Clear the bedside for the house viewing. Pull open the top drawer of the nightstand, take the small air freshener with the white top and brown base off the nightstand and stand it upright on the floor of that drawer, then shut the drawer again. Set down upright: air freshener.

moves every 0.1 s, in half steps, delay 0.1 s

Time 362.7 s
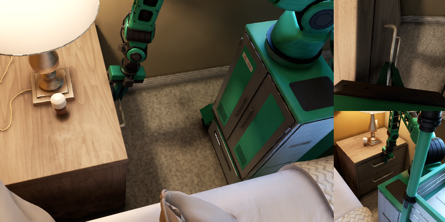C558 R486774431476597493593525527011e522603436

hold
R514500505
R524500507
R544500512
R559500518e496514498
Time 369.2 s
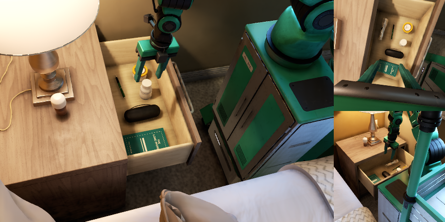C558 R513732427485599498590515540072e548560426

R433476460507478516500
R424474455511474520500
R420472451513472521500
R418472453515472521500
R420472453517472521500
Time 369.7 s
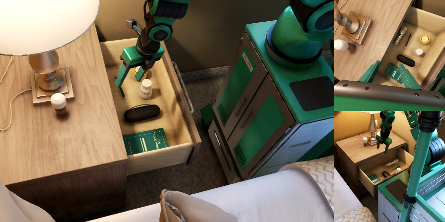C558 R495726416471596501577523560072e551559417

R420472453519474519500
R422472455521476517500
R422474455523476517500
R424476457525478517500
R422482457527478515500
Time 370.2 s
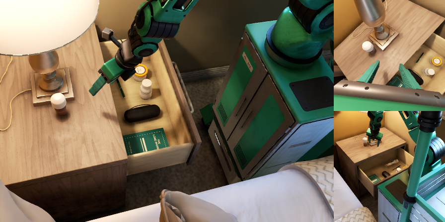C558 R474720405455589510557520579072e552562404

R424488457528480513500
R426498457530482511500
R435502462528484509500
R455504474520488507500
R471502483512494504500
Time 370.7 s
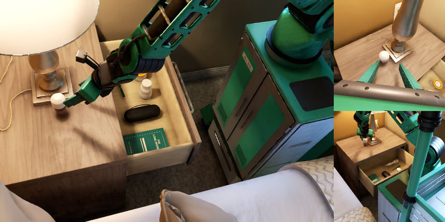C558 R455719394445581522542504591072e550572388

R484502491506498502500
R492500494504498502500
hold
hold
hold
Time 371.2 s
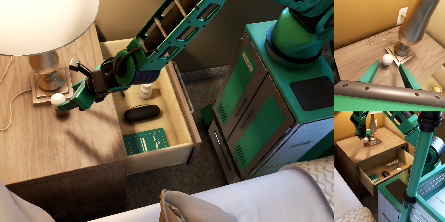C558 R452719392443579525540500592072e549577383

hold
R490502502
R476508501
R468522505
R466530507
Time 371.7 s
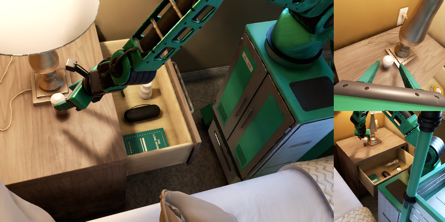C558 R448721392443579525540500592072e548579383

R468538511
R470538513
R478532511
R484524509
R492512504
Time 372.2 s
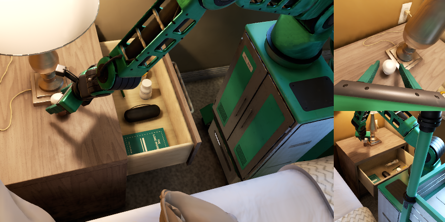C558 R441730395444579525540500592072e541588384

hold
R502496500
R502496502500500500493
hold
hold
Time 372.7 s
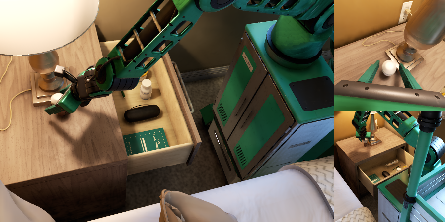C558 R440732395443579525540500592072e540590384

hold
R502498500500500500493
hold
R502498500500500500493
hold
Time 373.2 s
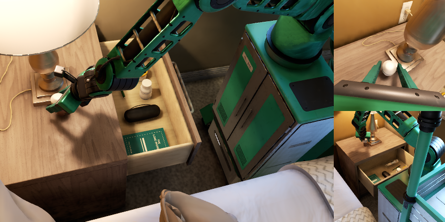C558 R440732395444579525540500592051e540590384

R502496500500500500493
hold
R502496500500500500493
hold
R502496500500500500493
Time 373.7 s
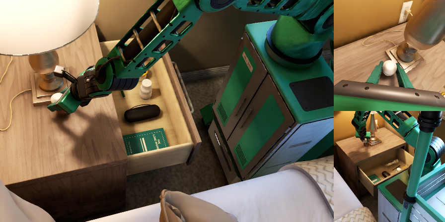C558 R440732395444579525540500592045e540590384

R504488500500500500504
R508478498
R512464496
R514460495
R512462496
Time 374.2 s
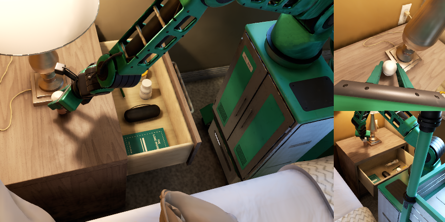C558 R441727394444579525540500592045e542587385

R510474498
R504484500
hold
hold
hold
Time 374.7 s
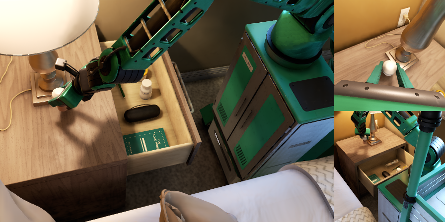C558 R442723394444579525540500592045e544583385

R518496507500494502500
R537496515500486502500
R563496528500478500500e503484514
R579496537500472498500e505474524
R594496543498466498500e503470534
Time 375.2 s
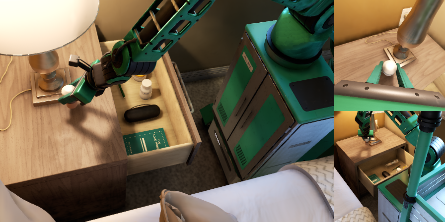C558 R451722398441579518529500596045e546578387

R600496548498462500500e498472546
R602496548500462500500e492478554
R602496548500462500500e486484564
R602498548500462498500
R600504546500464498500
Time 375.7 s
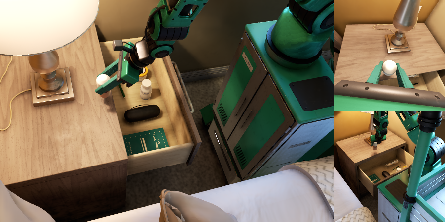C558 R477722410438578498497500600045e549567400

R593526541498466498500
R577556535498470500500
R549584526498480500500
R524602511498490500500
R506614502
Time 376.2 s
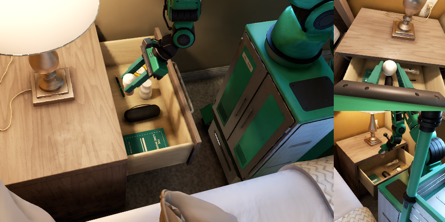C558 R495735418441579484473500596045e537574422

R502614502500498500500
R498612500
R492608498
R482600493
R470588493
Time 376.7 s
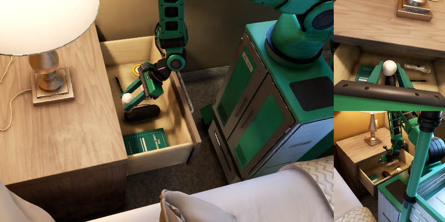C558 R494764418441579482472500596045e522605425

R460578489
R452572486
R451564484
R456562486
R470554493
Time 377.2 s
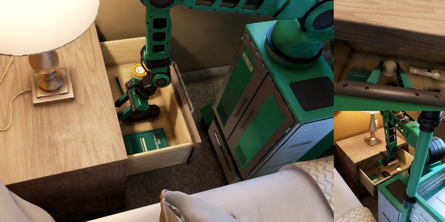C558 R482784414441579482472500596045e518624421

R486540497
R498518500
hold
hold
hold
hold
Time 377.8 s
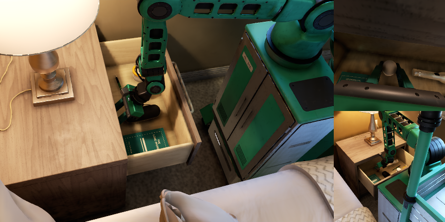C558 R479791413441579483472500596045e517632420

R502498500
R500502500
R500506500
R502506500
R502506500
R502498500
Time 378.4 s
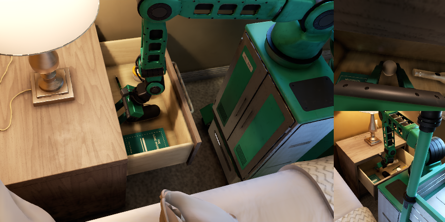C558 R479792413441579483472500596045e517633420

hold
hold
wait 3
R502498502500500500521
hold
hold
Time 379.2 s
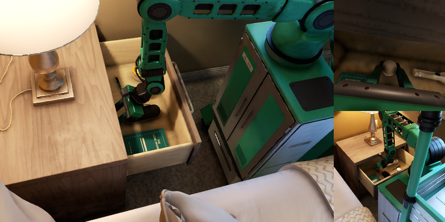C558 R479792413441579483472500596045e517633420

R502498500
hold
hold
R506490502
R516476505
R528458509
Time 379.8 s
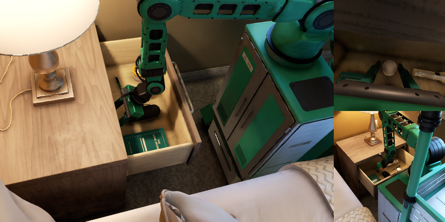C558 R479792413441579483472500596066e517633420

R538438511
R545426516500500496500
R549416518502500488500
R549412522505500480500
R551402524509498474500
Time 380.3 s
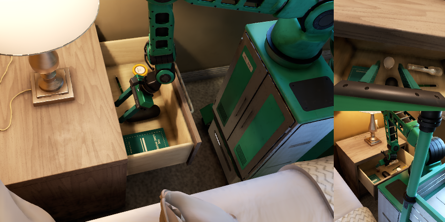C558 R489776417444581484472500596066e519617421

R555400528509498470500
R559402530509500468500
R565412536509500468500
R575424539509500470500
R573446541507500476500
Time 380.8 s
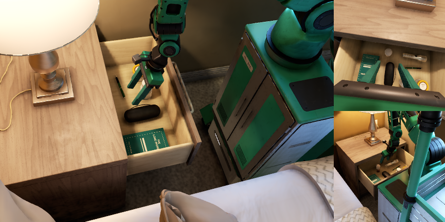C558 R503752423465593489471500596066e532583421

R559468532505500484500
R537484521
R516494509502500496500
R506498504
hold
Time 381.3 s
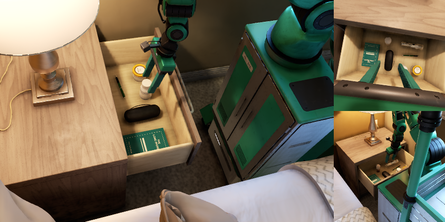C558 R515744430476597493472500596066e538573423

hold
R518500509500500498500
R535500519500500496500
R561500534502500492500
R582502545502500490500
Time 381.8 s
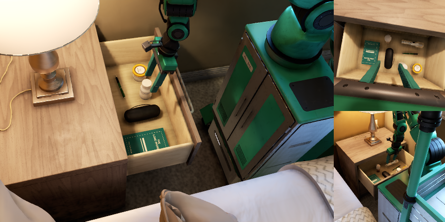C558 R519745432478597494472500596066e538573424

R600504554502500488500
R604506560505500486500
R608510560505500486500
R602520554502500490500
R569548539500500498500e450584542
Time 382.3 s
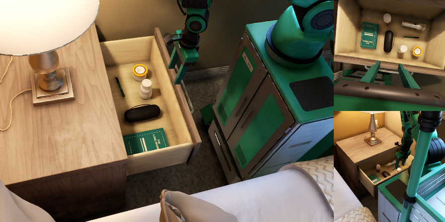C558 R543746445489599497471500596066e536575435

R529570519498500506500
R498564504498500508500
R480540495498500508500
R470516491
R460504489500500504500
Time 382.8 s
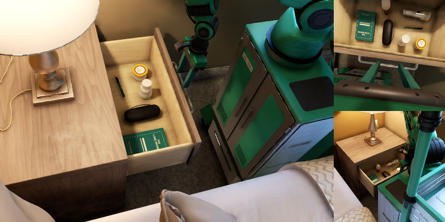C558 R550760450486599496472500596066e526594446

R439498482498500508500
R409500473495500514500
R393500468495500516500
R387500466495500516500
R383500464495500516500
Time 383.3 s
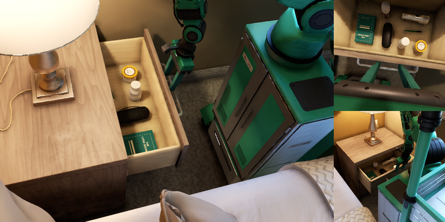C558 R534761445481598494472500596066e526592440

R383500466495500518500
R383498466495500518500
R385498466495500516500
R385498466495500516500
R387496466495500518500
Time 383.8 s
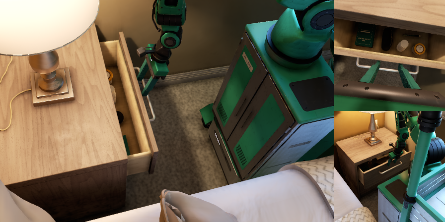C558 R507761437470595491472500596066e526592433

R399496468495500516500
R415496473497500514500
R439494482
R458494486
R474494491
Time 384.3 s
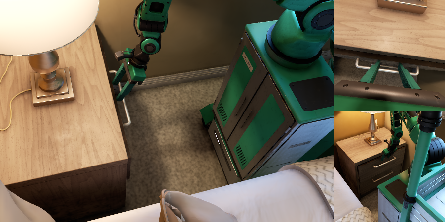C558 R485762431461591489472500596066e525595430

R478494493498500504500
R484494493
R484494495
R486494495
R486494495
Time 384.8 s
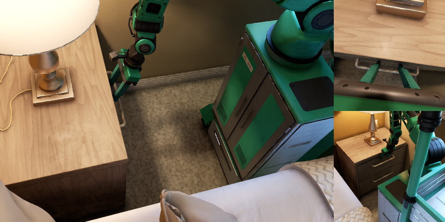C558 R481762430461591488472500596066e525595429

hold
hold
R496486498
R508474500500500504540e500500490
R528458507500500504540e508484494
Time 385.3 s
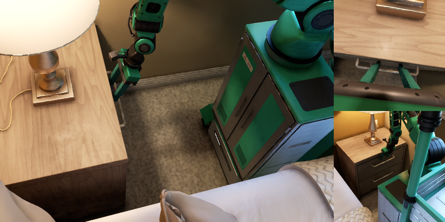C558 R481761430461591488472500596066e525594429

R548450514500500502540e514472505
R559442522498500502540e518462513
R565438520498500500524e522456513
R563440518500500500500e524458513
R555448516e522466511
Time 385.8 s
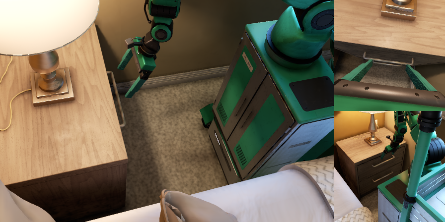C558 R494747433460591488472500596128e531582431

R542460514e514478507
R526474509
R516486505
hold
hold
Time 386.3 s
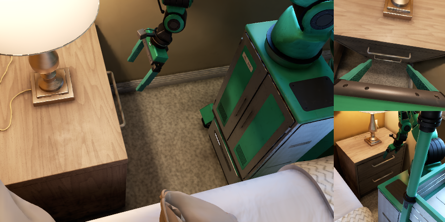C558 R502740436460591488472500596128e537573435

hold
hold
hold
hold
hold
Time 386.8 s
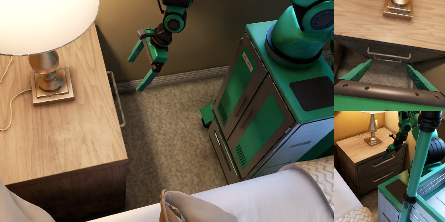C558 R502740436460591488472500596128e537573435

hold
hold
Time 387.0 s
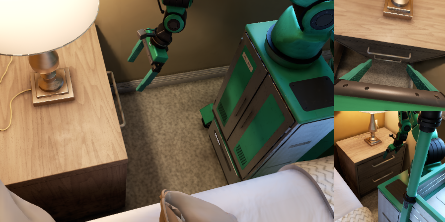C558 R502740436460591488472500596128e537573435

hold
hold
hold
hold
hold
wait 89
done
